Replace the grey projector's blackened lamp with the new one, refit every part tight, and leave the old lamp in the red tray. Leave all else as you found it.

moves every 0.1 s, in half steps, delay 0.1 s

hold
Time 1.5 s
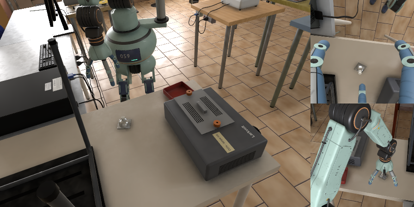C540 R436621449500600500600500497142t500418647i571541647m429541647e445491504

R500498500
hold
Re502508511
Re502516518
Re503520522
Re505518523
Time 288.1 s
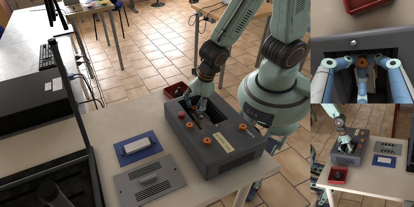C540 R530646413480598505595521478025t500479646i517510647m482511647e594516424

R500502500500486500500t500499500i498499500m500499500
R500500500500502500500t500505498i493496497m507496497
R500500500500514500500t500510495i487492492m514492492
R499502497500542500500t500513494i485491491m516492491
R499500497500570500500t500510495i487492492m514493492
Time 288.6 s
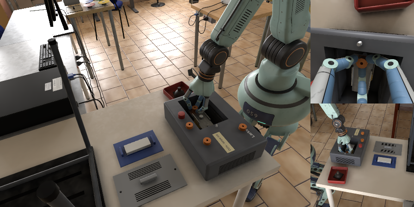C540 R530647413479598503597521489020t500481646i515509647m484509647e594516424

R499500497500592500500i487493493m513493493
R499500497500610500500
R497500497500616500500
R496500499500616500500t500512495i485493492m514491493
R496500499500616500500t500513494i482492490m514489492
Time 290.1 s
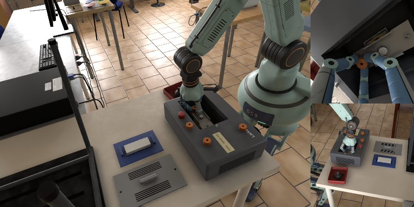C540 R530647413515598515430522432018t500483646i516503646m488512645e579523419

Rt500505498i492499497m504494497
Rt500499500i501500500m500501500
Rt500497500i502501500m498501500
Rt500497500i502502500m497501500
hold
hold
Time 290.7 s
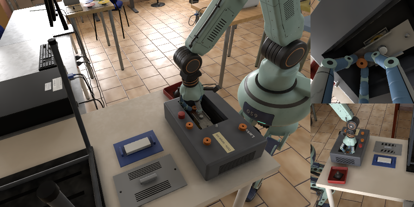C540 R530647413515598515430522431024t500479646i519504646m486514645e579523419

Ri500501500
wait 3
R500490500
R500476500
R500460500
R500444500i501503500m498499501
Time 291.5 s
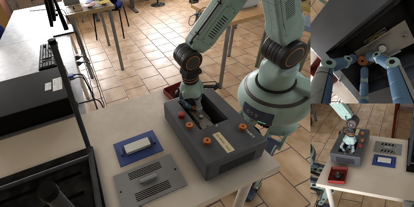C540 R529644413515598515430521431025t500479646i520505646m486514645e580522420

R499434496500502500500t500499500i501505500m496498501
R497432486500504500500i501505500m496498501
R489450460500514500500i500504501m497498501
R479476433500524500500t500499500m498499500
R469494408501532498500i500502500
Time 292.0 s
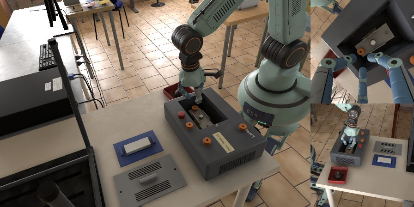C540 R528628406515598514425521437028t500478646i520510647m481512646e588518422

R466498394498538499500m499500500
R469500402498536499500
R475502417498530499500
R482506443499520502500
R490508469499510502500
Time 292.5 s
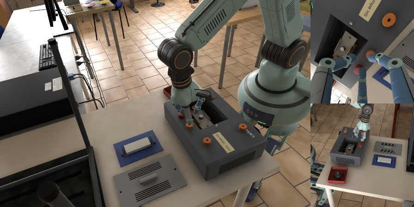C540 R520627381520598509410522462030t500477646i520512646m481512646e577526413

R496506488498506499500
R499504497498502499500
hold
hold
R500510500
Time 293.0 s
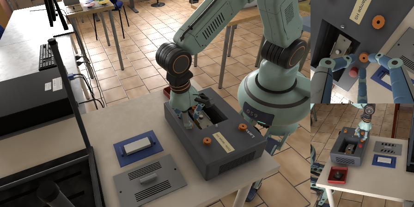C540 R519629379520598508409521465030t500477646i520512646m481512646e575528411

R500518500
R500522500
R500524500
R500522500
R500518500
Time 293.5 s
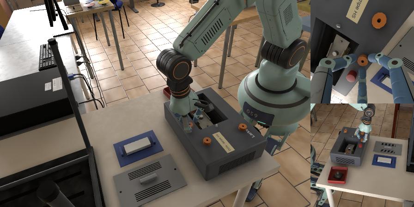C540 R519634379520598508409521465030t500477646i520512646m481512646e574529410

R500510500
hold
hold
Rt500504500i496498500m504497500
hold
hold
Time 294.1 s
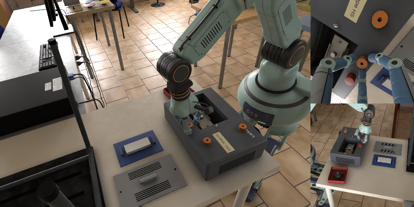C540 R519636379520598508409521465027t500479646i519511646m482511646e573530410

Rt500504500i496498500m504498500
Rt500502500i499499500m501500500
Rt500503499i495497498m505497498
Rt500507497i490494495m510494495
Rt500510495i486492492m514492492
hold
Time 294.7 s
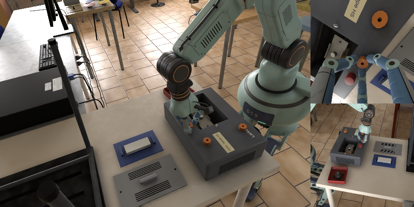C540 R519636379520598508409521465020t500482646i516509646m485509646e573530410

hold
R500490500
R500478500t500508496
R504464501500502500500
R511456506500506500500
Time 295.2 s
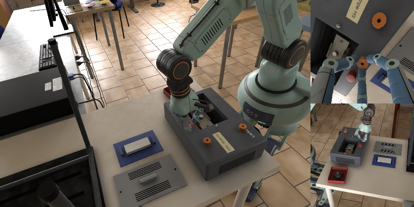C540 R519632379519598508408521466019t500483646i515509646m485508646e574529410

R528466516500518500500
R549486528500530500500
R567498539500542500500
R572506543500546500500
R558528534501536498500
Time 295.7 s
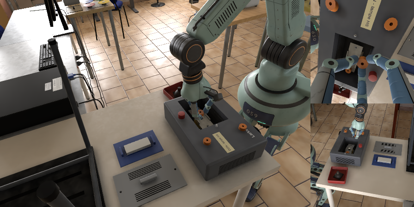C540 R531627386520598502402520491019t500482646i515509646m485508646e584521416

R537552522501522498500
R517566510501512498500
R505566504m513495493
R500550500
R498530499
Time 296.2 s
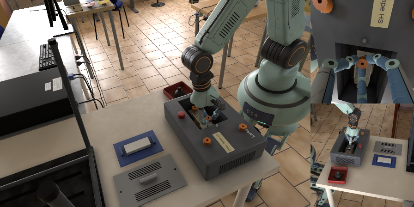C540 R539642390521598499402521506019t500482646i516509646m485508646e585521417

R500514500
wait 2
R500500500
hold
R500504500
R499508502
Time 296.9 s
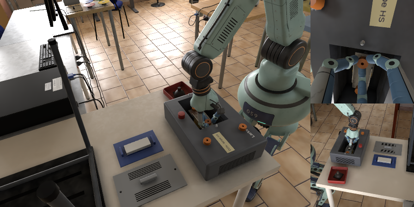C540 R538644390521598499402521506019t500483645i516509646m485508646e582522416

R499510502
R500510500
R500506500499508502500
R500502500499520502500
R500500500500548500500i488495494m512495495
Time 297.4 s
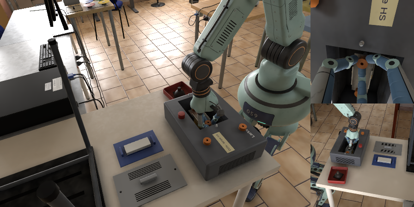C540 R539646390521598499402521508019t500482646i516508646m486508645e581523416

R499500502500576500500
R501502503500596500500
R501500503500610500500
R501500503500614500500
R501500503500616500500
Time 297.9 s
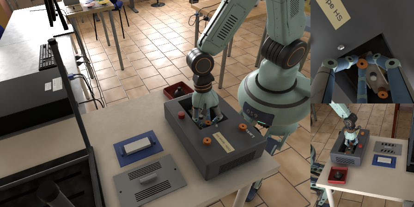C540 R539646390514598485434520572019t500482646i516508646m486508646e585520419

R501500503500616500500
R502500501500614500500
R502500501499610502500
R502500501499600502500
R502498501500580500500
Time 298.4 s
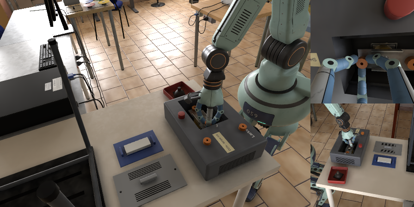C540 R539646390493598481532520592019t500481646i515508645m485508646e593516422

R500496500500556500500
R500496500500530500500
hold
hold
hold
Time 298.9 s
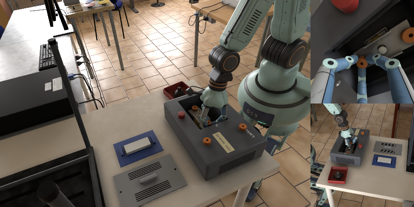C540 R539646390485598486570520568019t500481646i515508645m485508646e596516422

R499498502500492500500t500505498i494498498m506497497
R499498502500480500500t500501500i499500500m501500500
R499498502502458501500t500498500i502501500m498501500
R497496503502432501500t500497500i503501500m498502500
R497494501500408500500
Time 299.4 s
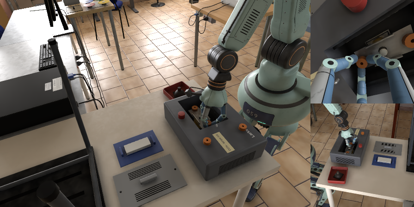C540 R539646390488598484558520579022t500480646i516509646m483508647e595516422

R496492501500390500500
R496494499500384500500m498502500
R496498499500382500500i501501500
R496500499500382500500t500499500
R497502497500384500500
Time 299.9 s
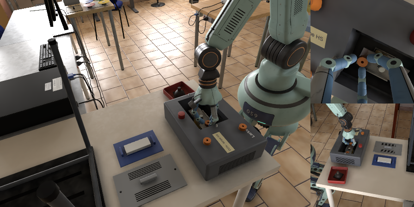C540 R539645390507598482465520592027t500478646i518510646m481510646e589518421

R497506497501386498500i501501500
R497508497501394498500t500504500i497499500m504498500
R499506497500416500500
R501504498500440500500m504498500
R501502498500468500500t500499500i497498500m504498500
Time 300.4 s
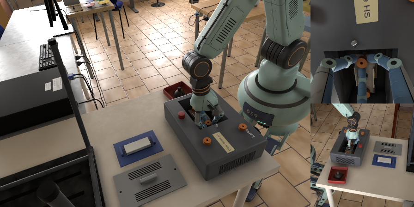C540 R538646390520598495406521526026t500479646i518510646m482510646e582522416

Ri497498500m502499500
R500502500500506500500i497498501m500501500
R500502500500520500500t500503499i498499499m504498498
R499500502500548500500t500507497i493496496m509495495
R501500504500576500500t500511496i489494493m514492493
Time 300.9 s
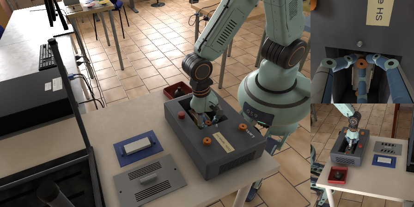C540 R538646389521598498403521513022t500479646i516508647m484509647e581523416

R503500503500596500500t500509497i489495494m512493494
R503498503499610502500t500507497i490497495m509493495
R503498503499616502500t500508497i489496495m510492495
R503498503498616499500t500509496i487495494m512491493
R504498501498616499500
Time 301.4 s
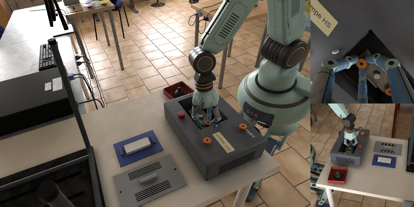C540 R538646390510598483451520585019t500482646i515508646m486510646e587519420

R504498499500614500500
R504498499500608500500m513490493
R504498499500598500500
R503498499500578500500
R503498499500556500500t500507497i490497495m509493495
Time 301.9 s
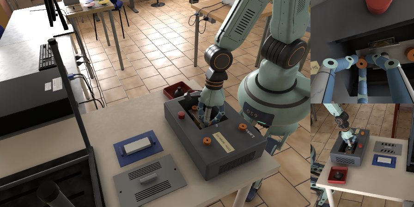C540 R539646390490598482549520585019t500482646i515507646m486509646e595516422

Rt500502499i497499498m503497498
R500498500500494500500t500499500i501500500m499501500
R497498501500462500500t500497500i503501500m497502500
R497496501500434500500t500497500i502501500
R497494501500408500500
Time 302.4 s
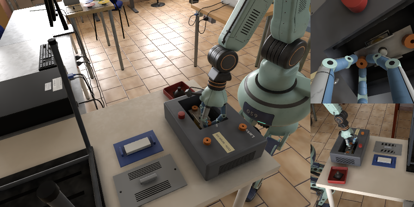C540 R539646390488598484558520579023t500480646i517508646m484510647e595516422

R497492501500392500500t500500499
R496494499500386500500t500500501i501502500m498500500
R494498498500382500500i502502500
R494500498500384500500t500499500
R497502497500384500500t500499500
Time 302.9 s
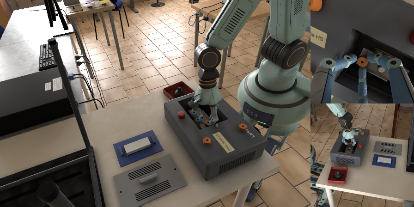C540 R539645390507598481465520591027t500478647i519510646m481511646e589518421

R499506497500384500500m499500500
R499508497501392498500t500504500i496499500m504498500
R499508497500416500500
R499506497500440500500t500505500m504498500
R501502498500468500500t500499500i497498500m504497500
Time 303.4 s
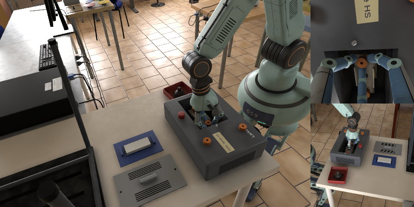C540 R538646390520598496404521520024t500480647i518510646m483510647e582522416

Rt500499500i497498500m500499500
R500500500500508500500t500502499i500499500m502499499
R500500500500520500500t500507498i495497498m507496497
R501500503500548500500t500511496i490494495m512494494
R501500503500576500500t500508497i491495495m510494495
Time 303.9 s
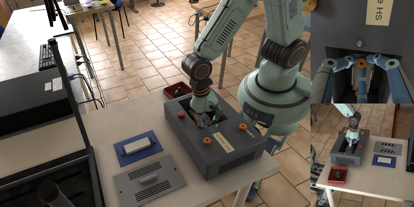C540 R538646390521598498403521512021t500481646i516509646m484509647e581523416

R501500503500598500500
R501500503500610500500t500508497i491495495m509492495
R503500503500614500500t500509496i490495495m510492494
R504498501500616500500t500510495i489494494m512491493
R504498501500614500500t500511495i488494494
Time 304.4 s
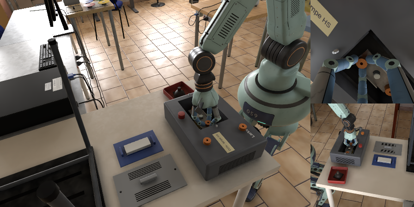C540 R539646390511598483452520585019t500482646i515509646m485509646e586519420

R504500501500614500500m512490493
R504498499500608500500
R503498499500600500500
R503500499500580500500
R503498499499558502500
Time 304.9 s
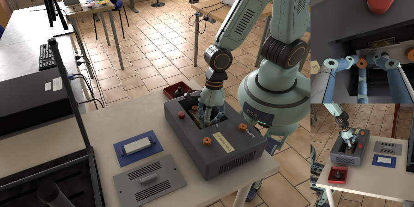C540 R539646390490598482548520585019t500482646i514509646m485509646e594516422

R500498500500532500500t500509496i491495495m510492494
Rt500507497i493496497m508493496
hold
hold
Ri493496496
Rt500506497i495497497m507494496
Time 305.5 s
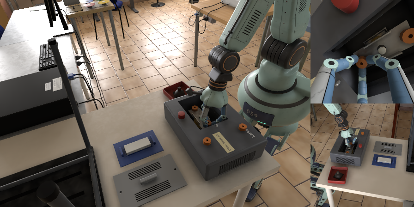C540 R539646390486598486569520569019t500482646i515509646m485509647e596516422

R500500500500494500500t500502499i498499499m502498499
R500500500500484500500t500499500i501501500m499501500
R499498502500460500500t500497500i503501500m497502500
R497496501500434500500t500496500i503501500m497502500
R497494501500408500500
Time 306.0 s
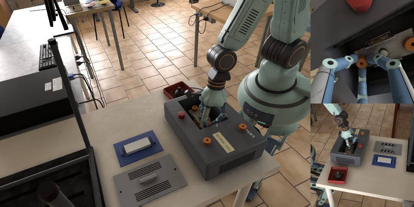C540 R539646390489598483552520583024t500479647i516510646m483510647e595516422

R496492501500392500500i502501500m498501500
R496494499500384500500
R496498499500384500500i502500501m499500500
R496500499500382500500
R497502497500382500500
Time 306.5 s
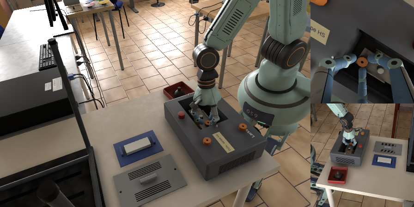C540 R539645390509598482455520587029t500477646i519511646m481512647e589518421

R497506497500386500500
R499508497500392500500t500505500i495497500m504497500
R499508497500414500500
R499504497501440498500t500505500i495497500m505497500
R501502498501468498500t500500499i495497500m505497500
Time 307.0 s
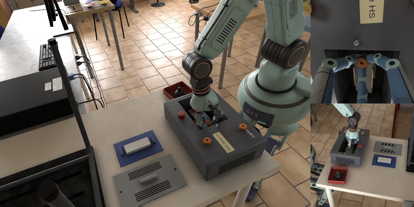C540 R538646390520598497403520515023t500480647i516509647m483509647e582522416

R501502498500492500500t500502499i497498499m503499499
R500500500499506502500t500506497i492495495m509496495
R500500500500520500500t500511496i488493492m513493492
R501500503500548500500t500512495i486492491m515492491
R501500503500576500500i486492492m514491492
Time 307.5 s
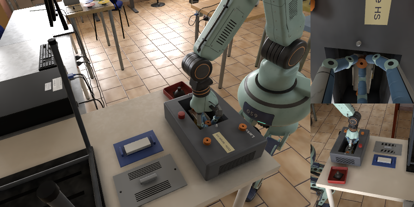C540 R538646390521598497404521517019t500482646i515508646m484509646e581523416

R501500503500598500500i487493493
R501498503500610500500t500509496i488493494m512492494
R503498503499614502500t500510496i487493493m513491493
R504498501499616502500
R504500501500616500500
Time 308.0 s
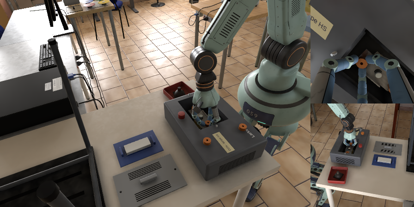C540 R539646390508598482460520590019t500482646i515508646m485509646e587519420

R504500501500616500500i487492493
R504498499500610500500
R503498499500600500500
R503500499500580500500
R501498498498556499500t500508497i490494495m510493495
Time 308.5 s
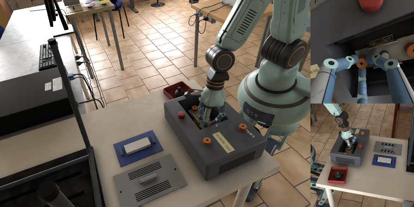C540 R539646390488598484555520581019t500482646i515508646m485509646e595516422

R500498500t500503499i497498499m503498499
R500498500500494500500t500499500i501500500m499500500
R497498501502462501500t500497500i503502500m497501500
R497496501500434500500t500496499i503502499m497502499
R497494501500410500500t500497500
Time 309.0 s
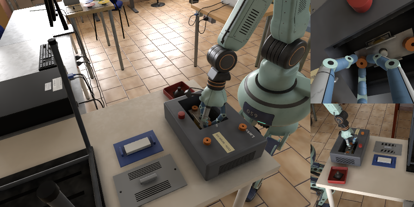C540 R539646390489598483552520583024t500480647i517510647m482510647e595516422

R496492501500392500500i502501500m498501500
R496494499500386500500i502501500
R496498499500384500500
R496500499500382500500
R497502497500384500500
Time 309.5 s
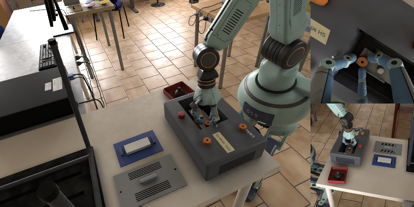C540 R539645390509598482456520587029t500477647i519511646m480511647e589518421

R497506497501386498500
R499510497501392498500t500505500i497498500m504498500
R499508497500414500500
R499504497500440500500t500505500i497498501m505498500
R501502498500468500500t500501500i496498501m505498500
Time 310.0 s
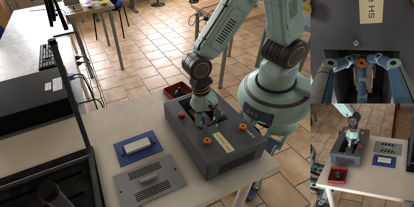C540 R538646390521598498403521514024t500480647i517510646m483510647e582522416

Ri496498500m501500500
R498500499500506500500i495497499m500500499
R500500500500520500500t500505498i496498498m505498498
R501502503500548500500t500509496i492496495m511494495
R501500504500576500500t500511496i490495495m513493495
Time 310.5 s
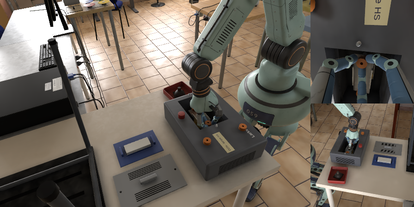C540 R538646389521598497404521517021t500481647i515508647m483509647e581523416

R501500503500596500500i490496495m511493495
R501500503499610502500t500510496i489496495
R501500503499614502500t500511495i487495494m511491494
R503500503500616500500i486494493m513490493
R503500503500616500500t500512494m514490492
